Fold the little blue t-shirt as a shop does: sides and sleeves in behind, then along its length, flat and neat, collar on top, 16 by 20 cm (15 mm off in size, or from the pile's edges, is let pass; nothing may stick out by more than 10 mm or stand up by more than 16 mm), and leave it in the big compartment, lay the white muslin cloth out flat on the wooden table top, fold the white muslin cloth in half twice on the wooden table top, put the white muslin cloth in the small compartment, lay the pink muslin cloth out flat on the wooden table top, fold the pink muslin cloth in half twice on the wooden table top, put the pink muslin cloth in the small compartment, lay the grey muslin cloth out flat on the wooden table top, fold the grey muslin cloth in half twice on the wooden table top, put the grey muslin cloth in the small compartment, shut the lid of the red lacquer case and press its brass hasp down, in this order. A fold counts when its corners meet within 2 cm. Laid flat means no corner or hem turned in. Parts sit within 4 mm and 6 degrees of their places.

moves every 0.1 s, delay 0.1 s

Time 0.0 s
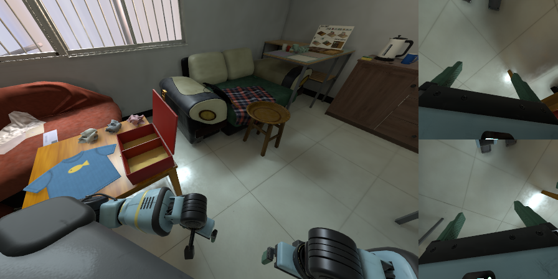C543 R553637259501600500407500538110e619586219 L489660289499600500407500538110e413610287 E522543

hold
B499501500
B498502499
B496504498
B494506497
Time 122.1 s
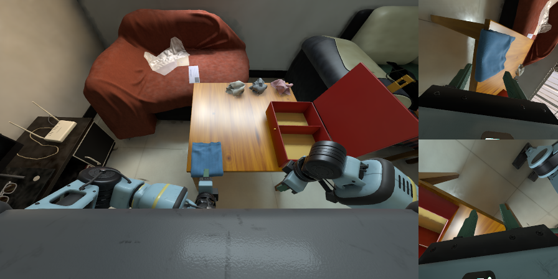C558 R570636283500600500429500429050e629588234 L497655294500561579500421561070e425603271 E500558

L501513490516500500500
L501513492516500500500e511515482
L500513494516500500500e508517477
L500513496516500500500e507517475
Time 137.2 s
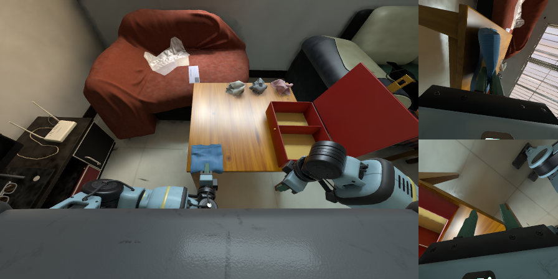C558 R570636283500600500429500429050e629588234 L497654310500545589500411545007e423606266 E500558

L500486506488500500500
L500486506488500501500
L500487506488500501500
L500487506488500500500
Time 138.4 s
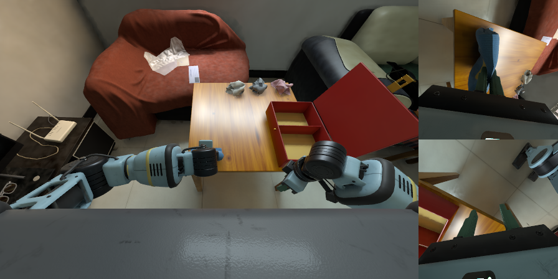C558 R570636283500600500429500429050e629588234 L497637320500586551500449586007e420593280 E500558

L500487509488500500500
L500486509488500500500
L500486509488500500500
L500486509487500500500
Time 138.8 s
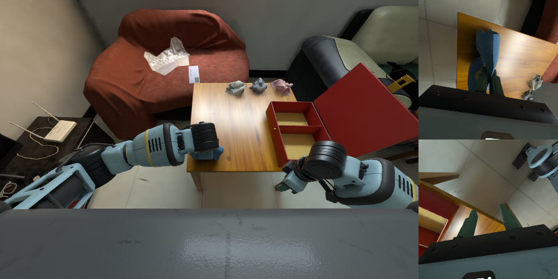C558 R570636283500600500429500429050e629588234 L497631324500594535500465594007e423588284 E500558

L500486508487500501500
L500485507488500500500
L500486505488500500500
L500487503489499500500
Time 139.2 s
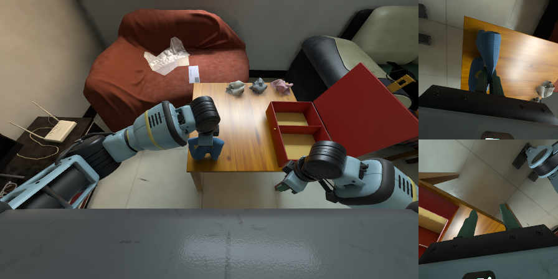C558 R570636283500600500429500429050e629588234 L497625326500599516500484599007e427583288 E500558

L499489502493494500500
L499490501497490500500
L499490500499488499500
L499490499499487499500e499493504
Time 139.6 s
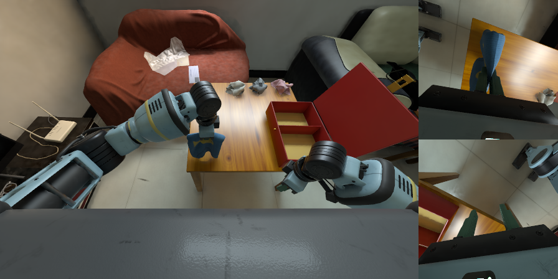C558 R570636283500600500429500429050e629588234 L497620327499600509488491599007e429582289 E500558

L499491499498488500500e497487507
L498491500498488500500e497486507
L498491500498488499500e496487506
L498491499498488499500e495486506
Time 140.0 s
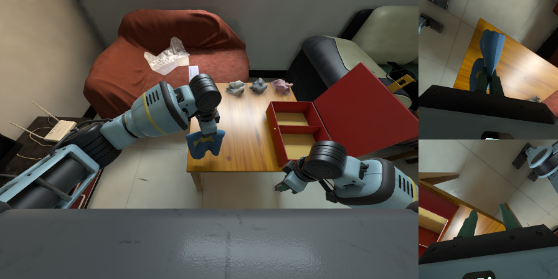C558 R570636283500600500429500429050e629588234 L496616327499600506469493595007e428576292 E500558

L498492499498488499500e495487505
L498492499498488499500e497491503
L498493499498488499500e497491503
L498493499498488499500e496489504
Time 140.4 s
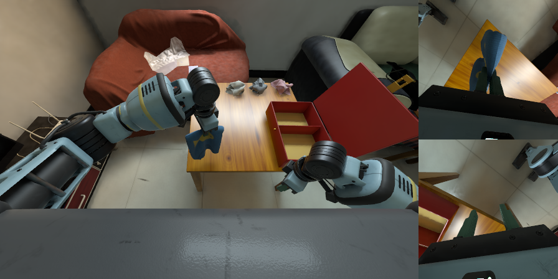C558 R570636283500600500429500429050e629588234 L495613326499600504452497588007e426571294 E500558

L497493499499488500500e497492503
L498493499499488500500e498496501
L498494499498488499500e498494502
L498494499498488499500e496490503
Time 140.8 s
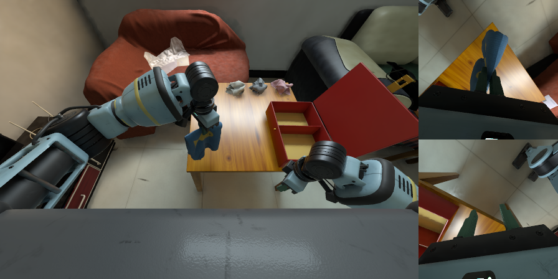C558 R570636283500600500429500429050e629588234 L494610326499600501437499578007e425568295 E500558

L498494499499488500500e497492502
L499494499499487500500
L499494500499487499500
L498495500500488500500e497494502
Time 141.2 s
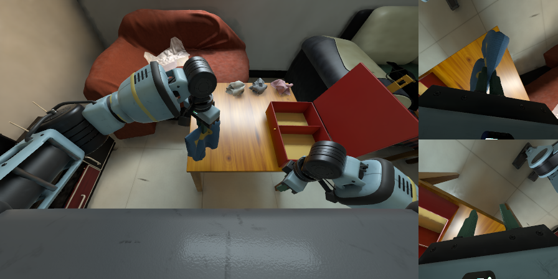C558 R570636283500600500429500429050e629588234 L493607326500600500423500564007e424566295 E500558

L498496499500488500500e495488503
L499495499500488500500e497491502
L499495499500488500500
L499495499500488500500
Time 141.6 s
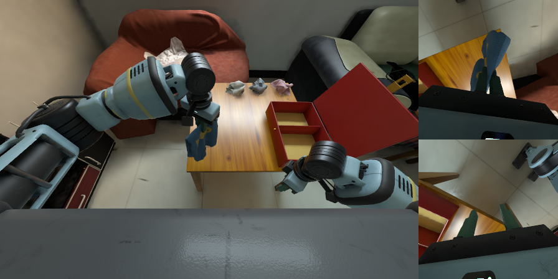C558 R570636283500600500429500429050e629588234 L493605325500600500413500549007e423563296 E500558

L499495499500488500500
L499495499500488500500e497494501
L499496499500488500500e496488503
L498495499500487500500e496491502
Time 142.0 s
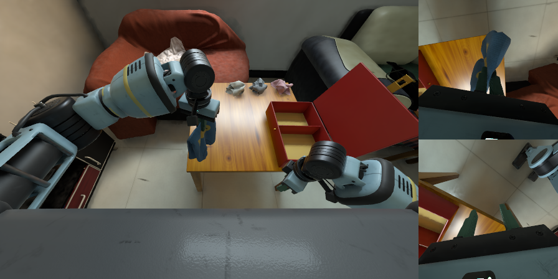C558 R570636283500600500429500429050e629588234 L492603325500600500405500532007e422560297 E500558

L498495500500487500500e498497500
L498496500500488500500e499499500
L499497499500488500500
L499496499500488500500
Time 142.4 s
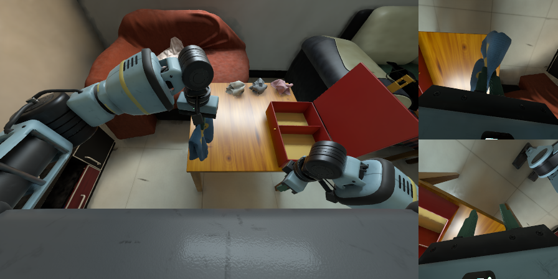C558 R570636283500600500429500429050e629588234 L492601324499600500401499513007e421559297 E500558

L499495499500488500500e498493501
L499496499500488500500e497487502
L499496499500488499500e497491501
L499497499500488499500
